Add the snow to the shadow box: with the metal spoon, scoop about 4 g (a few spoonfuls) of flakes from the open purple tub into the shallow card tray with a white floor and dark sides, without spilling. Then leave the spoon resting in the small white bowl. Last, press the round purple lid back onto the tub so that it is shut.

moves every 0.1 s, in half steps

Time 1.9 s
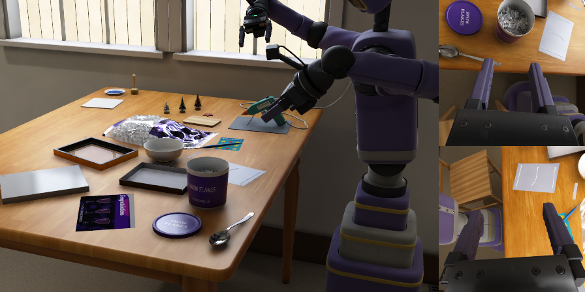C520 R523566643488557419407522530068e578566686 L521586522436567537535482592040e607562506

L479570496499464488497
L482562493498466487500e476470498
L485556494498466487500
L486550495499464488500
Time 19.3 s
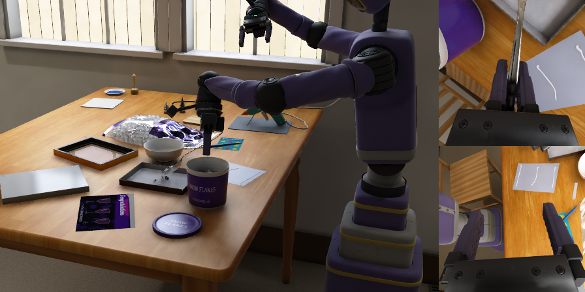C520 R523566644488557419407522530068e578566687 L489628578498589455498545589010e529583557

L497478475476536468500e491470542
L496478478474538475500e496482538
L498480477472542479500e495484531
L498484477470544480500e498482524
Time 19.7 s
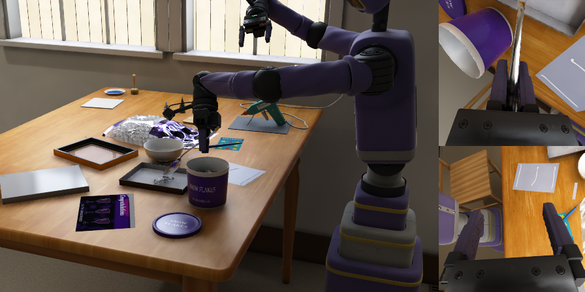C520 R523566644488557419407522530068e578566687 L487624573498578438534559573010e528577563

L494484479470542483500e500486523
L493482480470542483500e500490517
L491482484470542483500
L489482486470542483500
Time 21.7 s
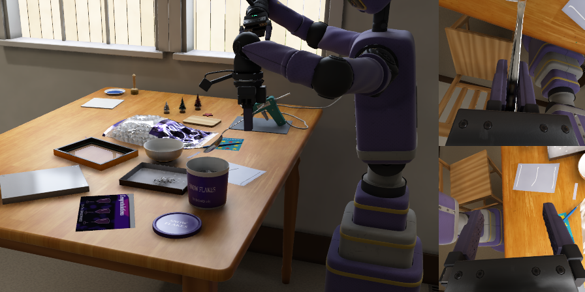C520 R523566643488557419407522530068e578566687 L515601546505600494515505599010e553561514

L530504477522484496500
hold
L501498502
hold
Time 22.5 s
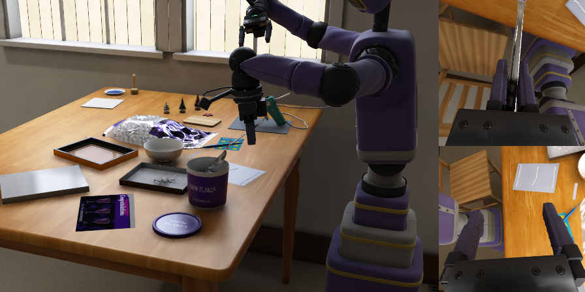C520 R522566643488557419407522530068e578566687 L515609544515599499511500599010e555565512

L487540502498500487500
L487528502498500491500
L488522504499500496500
L488520504
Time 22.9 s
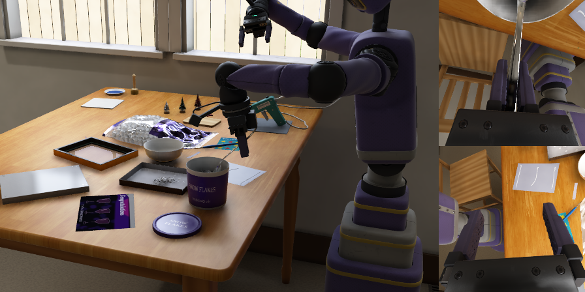C520 R522566643488557419407522530068e578566687 L512616545522598498511500599010e550564516

L490520503500500503500
L491520502
L491520502501500504500
L491520502
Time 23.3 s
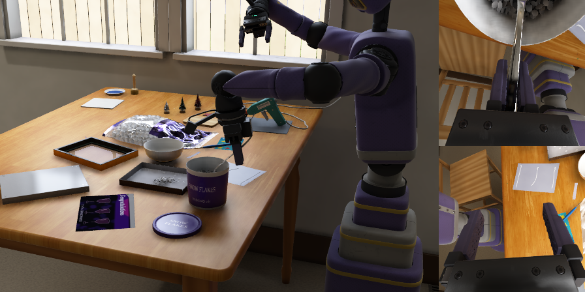C520 R523566643488557419407522530068e578566687 L509621545519598498511500599011e548565517

L494520502500500507500
L498520501502500519500
L504516499503500525500
L510506500503500525500
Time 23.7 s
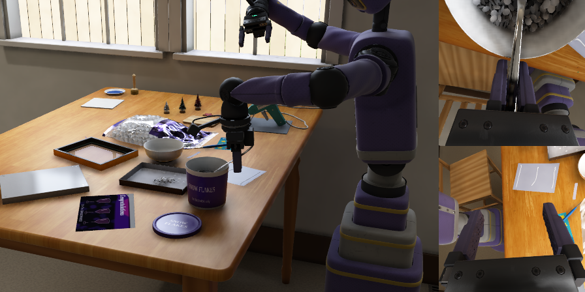C520 R522566643488557419407522530068e578566687 L508625545508600499511500599011e551567515

L510500500502500523500
L508498501502500523500
L508498501502498523500
L510500500503500525500
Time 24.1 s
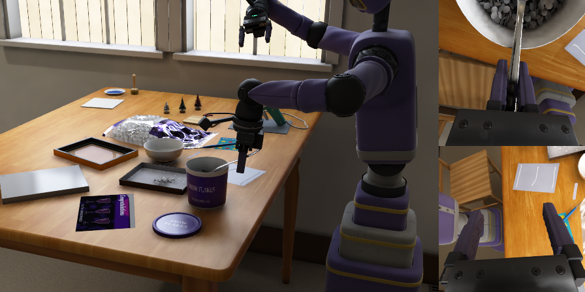C520 R522566643488557419407522530068e578566687 L510625545487599501510500599010e559569510

L509502498503500530500
L507504500503500535500
L507504500503500535500
L506502501503500535500e542520489
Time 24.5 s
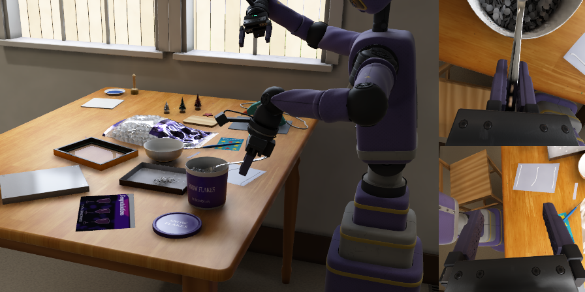C520 R523566643488557419407522530068e578566687 L511626544461592504510500599010e569573505

L504500502505500536500
L501496502505500536500
L501494502503500535500
L498492501505500536500
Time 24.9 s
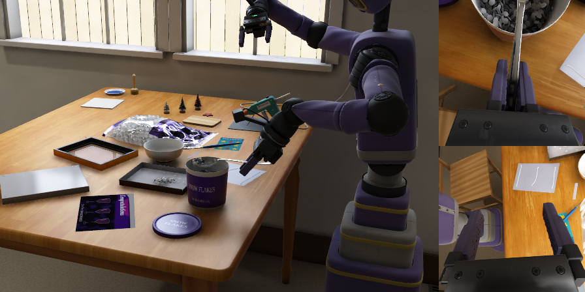C520 R523566643488557419407522530068e578566686 L510626545437578506510500599010e579577503

L500492500504500532500
hold
hold
hold
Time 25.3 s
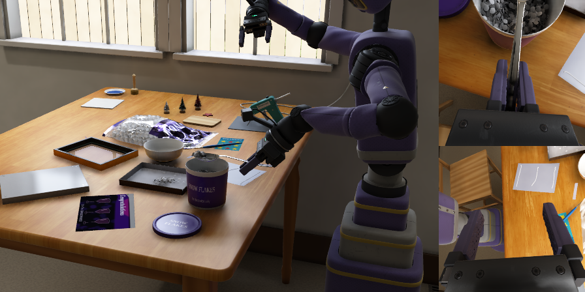C520 R523567643488557419407522530068e578566686 L510625545430571508510499599010e583579503

hold
L501496502500500503500
L501496504e483488500
L496498515500496500500e462486503
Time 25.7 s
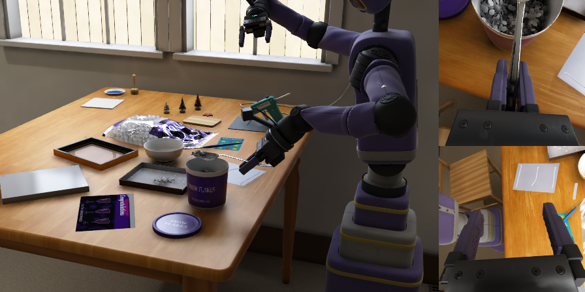C520 R523566643488557419407522530068e578566686 L510625545429570507510500600010e582578503

L490498530500490500500e432478509
L477494552498482501500e385466526
L468496574498474501500e352468555
L462494583500472500500
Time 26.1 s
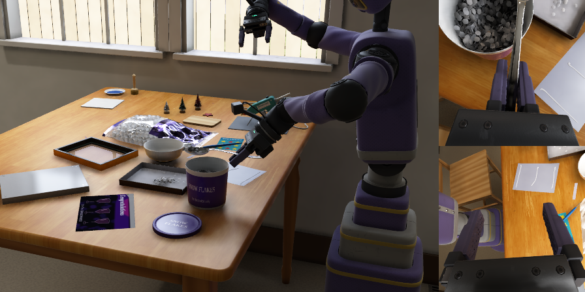C520 R522567643488557419407522530068e578566686 L503625558429570495494500600010e560572509

L463494585501472502500
L462494583501472502500
L464498582500472497500
L470504574499472488500
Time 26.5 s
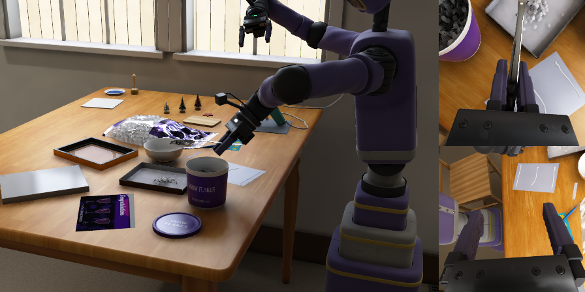C520 R523567644488557419407522530068e578566687 L494625576433572479471501596010e536570532

L478512561499474478500
L491520539501478467500
L501524522503484460500
L503526510502488459500
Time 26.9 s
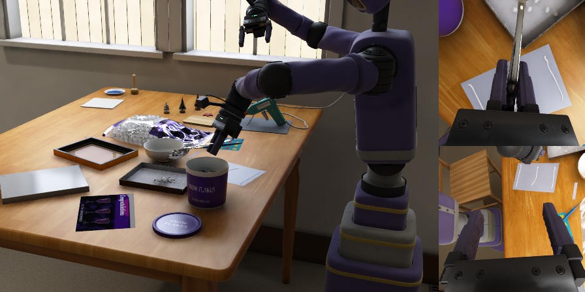C520 R523566644488557419407522530068e578566687 L492630584459586470458511590010e530571547

L502522503497494460500
L504506492490508460500
L507490482484522462500
L508482477481530462500e495486526
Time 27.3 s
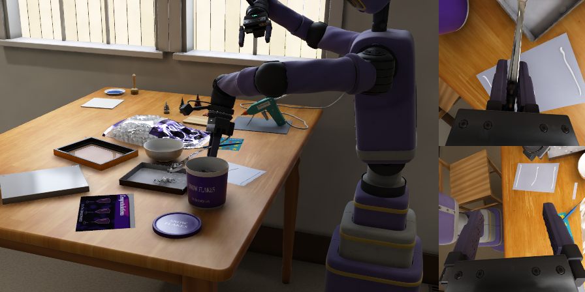C520 R523566644488557419407522530068e578566687 L493631582484592464473531591010e529571552

L505480474480532463500e494488529
L501478474478532464500e495496534
L498478477478534464500e497498537
L498480477476536468500
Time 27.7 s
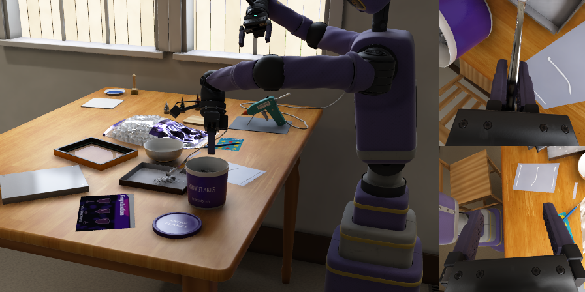C520 R522566644488557419407522530068e578566687 L492627577499587451508548587010e528569557

L498482477474538475500
L496482478472540479500
L496484478470542483500
L494484479471542484500
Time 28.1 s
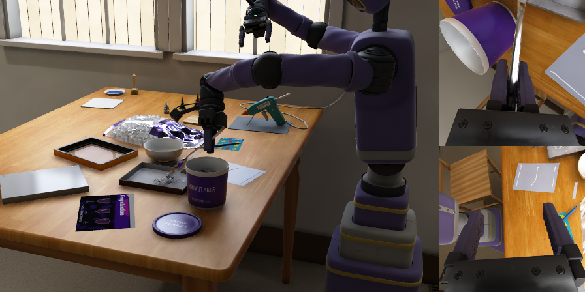C520 R523567644488557419407522530068e578566687 L491623572494575434542562567010e528568562

L494482482470542483500
L491482484470540483500
L488482487472540483500
L486482488472542483500
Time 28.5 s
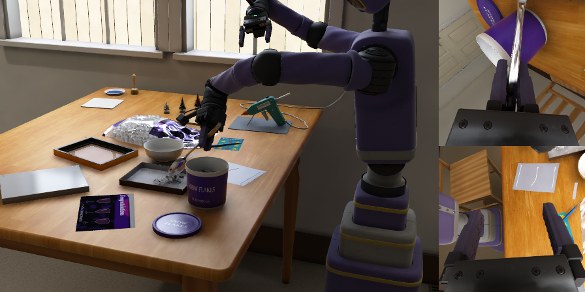C520 R523567644488557419407522530068e578566687 L487620569480560423567566534010e528567564

L487484490474538485500
L495490494484522492500
L505488496500504500500
L522466489519484508500
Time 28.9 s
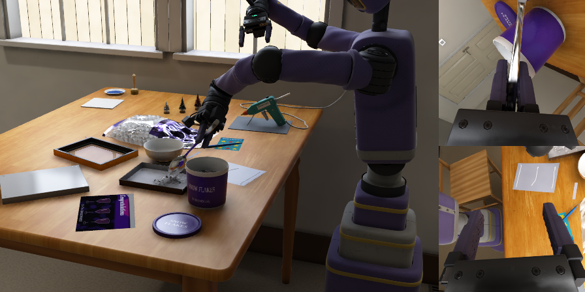C520 R522567644488557418407522530068e578566687 L487617568473556422573565522010e528565564

L537440483535470514500
L541430482542464516500
L542434483542462516500e521448442
L543444481542462513500e526456441
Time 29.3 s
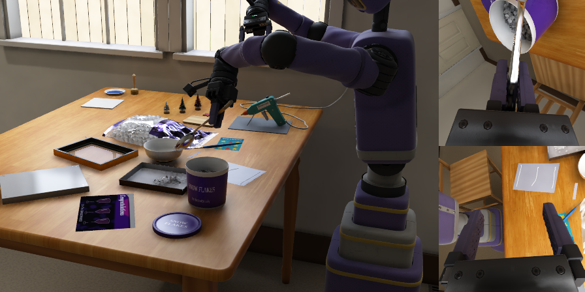C520 R523566644488557418407522530068e578566687 L495602564484576437555560558010e531554549

L547458475544462509500e529478431
L550478463547462503500e535498419
L553494453549462499500
L555504447549464496500
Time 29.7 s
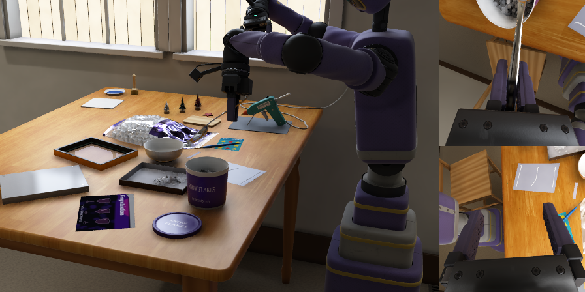C520 R523566644488557418407522530068e578566687 L506599556496594466533534588010e540552529

L555510444547464493500
L554512442547464493500
L549510449545468494500
L531504472526482495500
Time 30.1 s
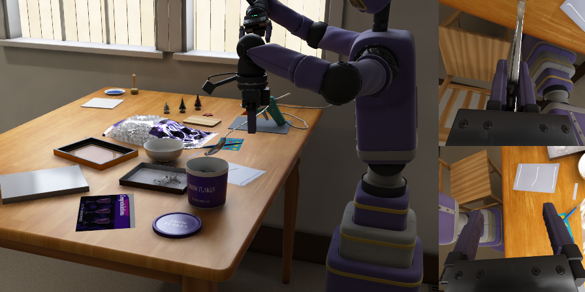C520 R523566643488557419407522530068e578566687 L516601544505600499511501599010e557564511

hold
hold
hold
hold
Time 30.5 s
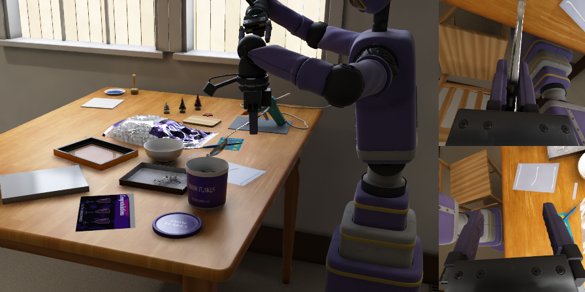C520 R522567644488557419407522530068e578566687 L517601544506600499511500599010e558565510

hold
L500522500501500494500
L494544502499500488500
L490548503496498485500
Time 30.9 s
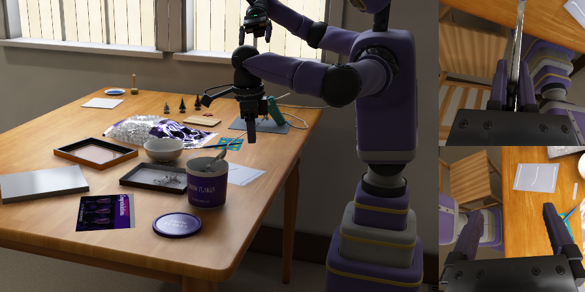C520 R523566643488557419407522530068e578566687 L515608544512599499511500599010e556565511

L490542503498500487500
L488532501500500490500
L487524502500500493500
L488520504
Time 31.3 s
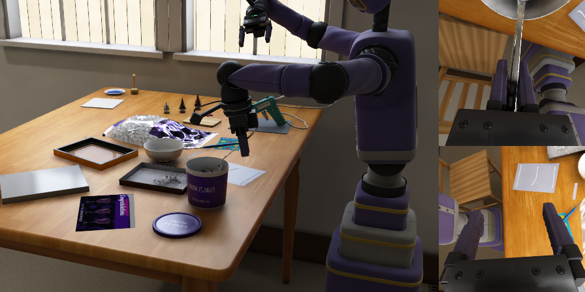C520 R522566643488557419407522530068e578566687 L512615544520598498510500599010e551564515

L490518503
L491518502
L493518500500500503500
L491518502
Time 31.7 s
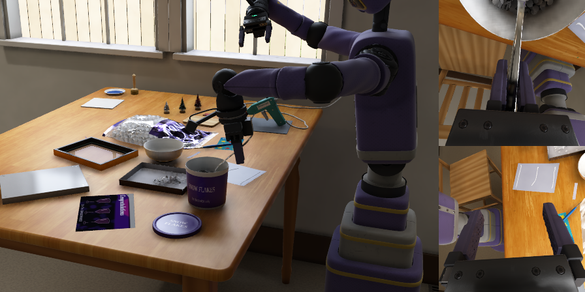C520 R523566643488557419407522530068e578566687 L509620545519598498510500599010e549565517

L492518503501500504500
L494520502502500509500
L498520501501500514500
L503514500502500519500
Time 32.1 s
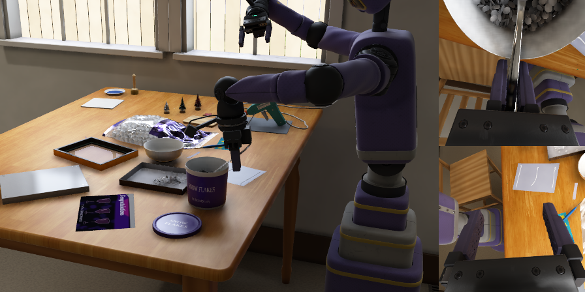C520 R522566643488557419407522530068e578566687 L508625545511599499511500599011e549566516

L507506500502500523500
L508500501504500522500
L508498501503500520500
L508498501503500520500
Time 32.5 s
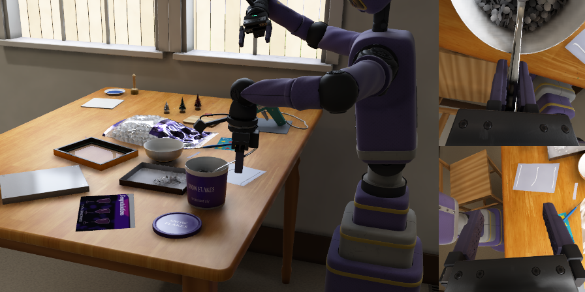C520 R522566643488557419407522530068e578566687 L509625545494600501511500599010e556568511

L510498500502500523500
L510500500503500528500
L510502500503500530500
L509504498504500532500
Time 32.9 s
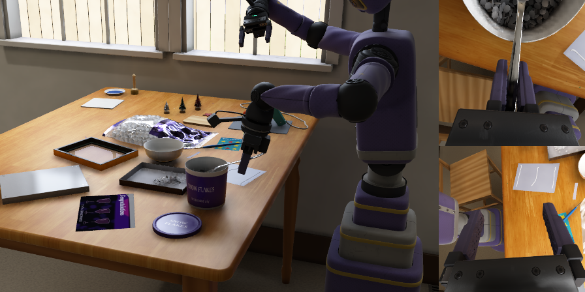C520 R523566643488557419407522530068e578566687 L510626545472596503511500599010e564571507

L507504500504500532500
L506502501504500532500e538522491
L503500500503500535500
L501498502503500535500
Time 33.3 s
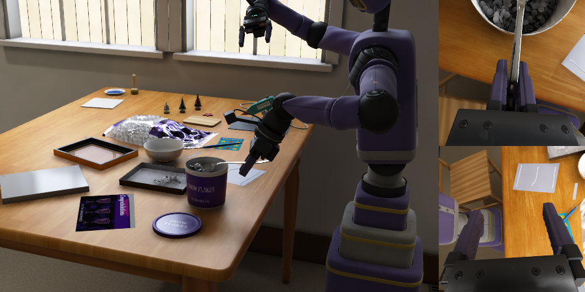C520 R523566643488557419407522530068e578566687 L511626544448585505510500599010e575576504

L503494500505500534500e529500496
L500492500503500535500
L498492501502500533500
L500492503503500520500
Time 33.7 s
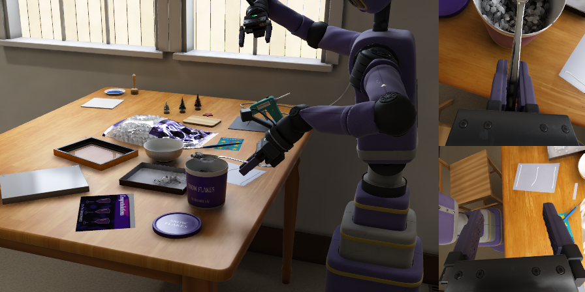C520 R523567643488557419407522530068e578566686 L510625545429570508510500599010e582577503

hold
hold
hold
hold
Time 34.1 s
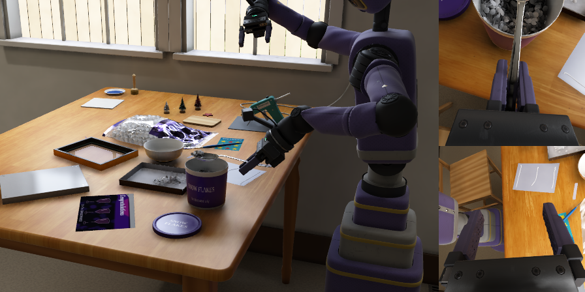C520 R522567643488557419407522530068e578566686 L510625545429570508510499599010e583578503

L497498512500494500500
L487498530500488500500
L474496552498480501500
L464494572498472501500
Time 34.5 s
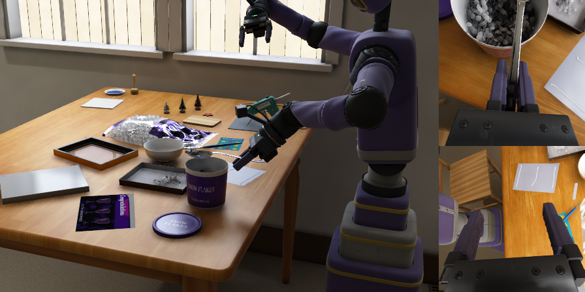C520 R523566643488557419407522530068e578566686 L505625553428570499498500600010e569575505

L458492581498468501500
Re498500497 L458492584500466500500e370490604
L460496584502466499500e401512608
L464502579501466494500e421506608
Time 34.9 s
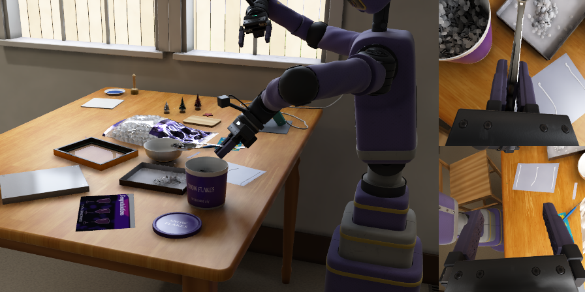C520 R522567644488557419407522530068e578566687 L495625571432570479472501596010e539569527

L472506563501472484500e446502598
L486518545503476473500
L496522528504480465500
L502524516503484460500
